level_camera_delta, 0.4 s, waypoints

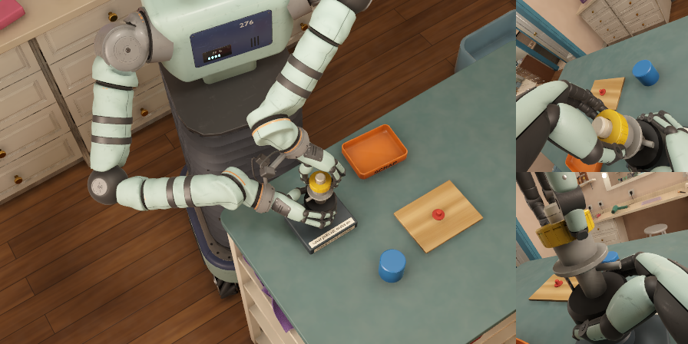R 37 1469 829, 79 42 45, 49 0 -87, 62, tips 12 3 104, 17 77 105, 3 79 105. L 33 1377 825, 0 100 0, -99 0 13, 41, tips 12 -12 105, 18 -65 106, 3 -65 106. Camera 1565, -6 85 53, 100 7 0

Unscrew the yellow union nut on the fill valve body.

R499500499500499500486t502551484i499464494m500480498 L499501499501504499507t500504500i500495500m500495500
